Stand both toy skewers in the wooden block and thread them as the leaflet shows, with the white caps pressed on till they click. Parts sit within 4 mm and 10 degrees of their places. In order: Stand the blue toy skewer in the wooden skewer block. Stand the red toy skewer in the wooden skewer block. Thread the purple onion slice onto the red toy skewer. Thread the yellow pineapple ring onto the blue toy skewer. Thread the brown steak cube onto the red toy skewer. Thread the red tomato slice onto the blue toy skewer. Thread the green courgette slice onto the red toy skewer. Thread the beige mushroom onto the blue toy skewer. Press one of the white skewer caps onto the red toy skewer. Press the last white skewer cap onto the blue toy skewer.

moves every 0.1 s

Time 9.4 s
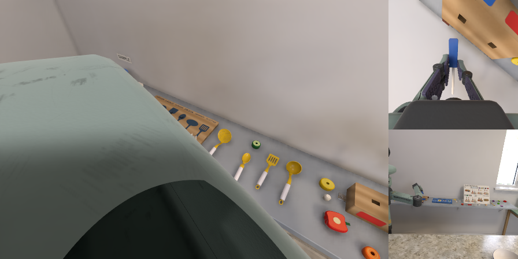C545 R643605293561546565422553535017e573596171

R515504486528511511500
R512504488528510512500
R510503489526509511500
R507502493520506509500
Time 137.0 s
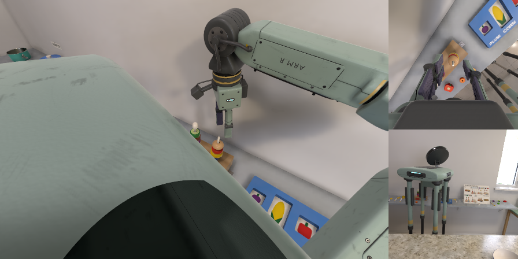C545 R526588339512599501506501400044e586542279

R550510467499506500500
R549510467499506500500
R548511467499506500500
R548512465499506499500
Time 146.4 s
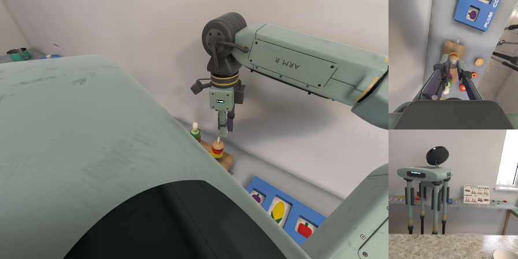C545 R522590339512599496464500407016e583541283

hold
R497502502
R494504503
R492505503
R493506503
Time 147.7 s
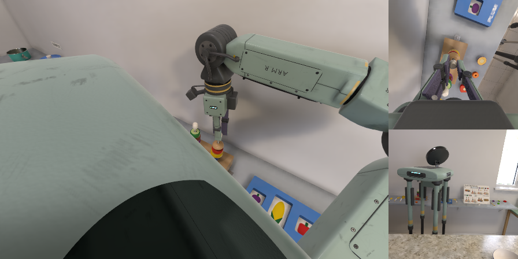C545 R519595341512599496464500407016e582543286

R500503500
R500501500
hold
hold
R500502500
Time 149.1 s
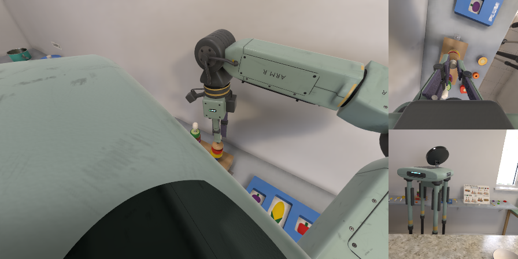C545 R519597341512599496464500407016e582543287

R501497500
R501494500
R500493500
R500495500
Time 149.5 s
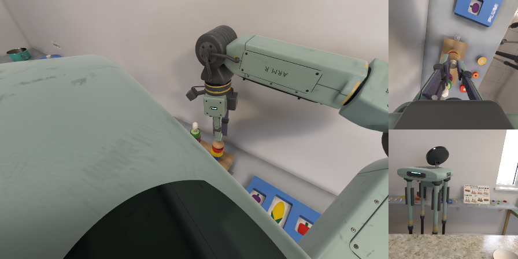C545 R519595341512599496464500407016e582543286

hold
hold
hold
R500503500
R500505500
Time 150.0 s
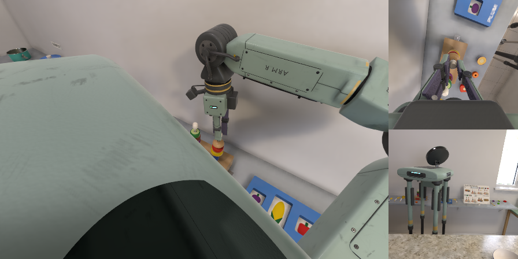C545 R519595341512599496464500407016e582542286

R500506500
R500504500
R500502500
R500501500
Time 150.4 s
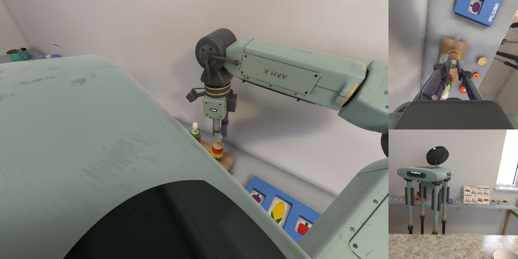C545 R519597341512599496464500407016e582543286

hold
hold
R500500500500500500528
hold
hold
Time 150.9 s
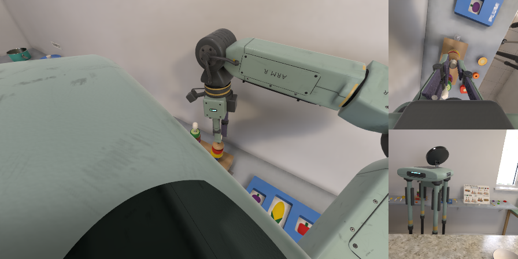C545 R519597341512599496464500407020e582543286

hold
hold
hold
R500498500
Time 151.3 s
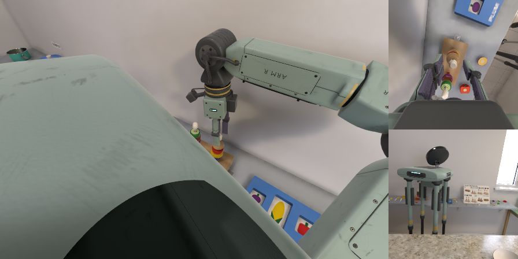C545 R519597341512599496464500407044e582543286

R500489500
R500480499
R499478496
R498482490
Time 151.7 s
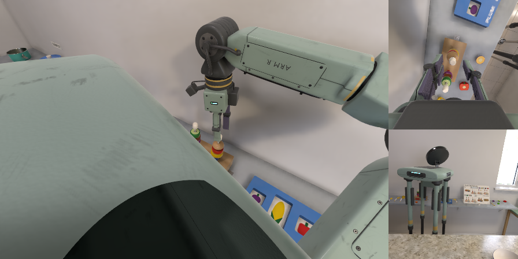C545 R519591340511599496464500407044e581541285

R495484476
R492484462
R490483453
R490483452
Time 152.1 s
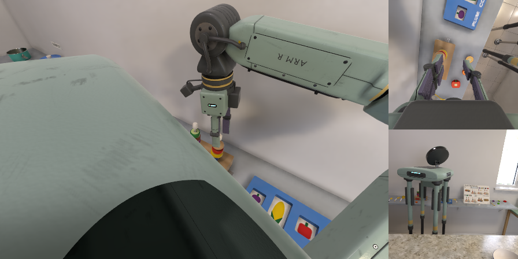C545 R516584327512599496464501407044e583536278

R491487459
R494491471
R497495484
hold
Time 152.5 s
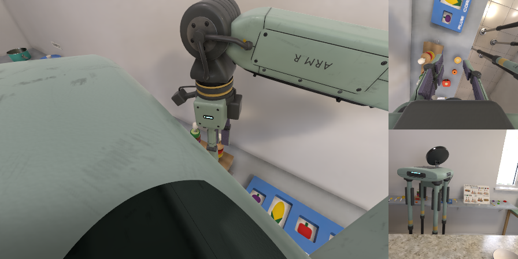C545 R514580314512599496464501407044e584533273

hold
hold
hold
hold
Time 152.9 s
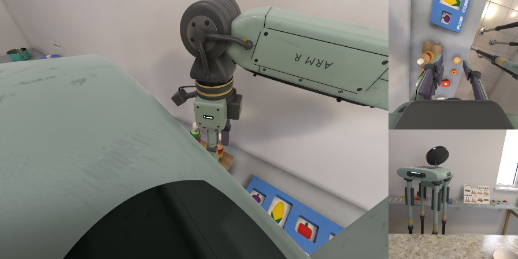C545 R514580314512599496464500407044e584533273

hold
hold
hold
hold
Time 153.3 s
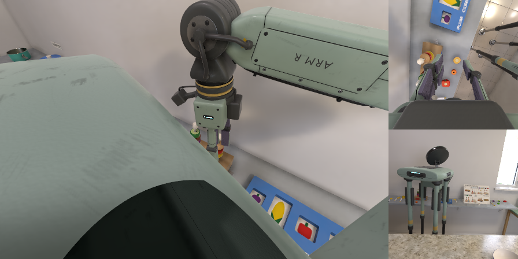C545 R514580314512599496464500407044e584533273

hold
hold
hold
hold
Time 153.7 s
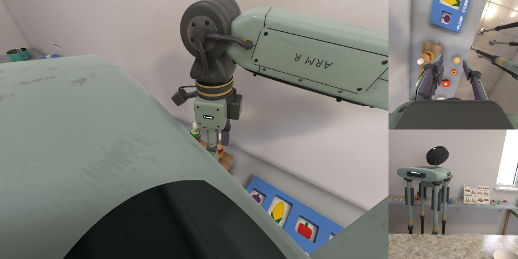C545 R514580314512599496464500407044e584533273

done
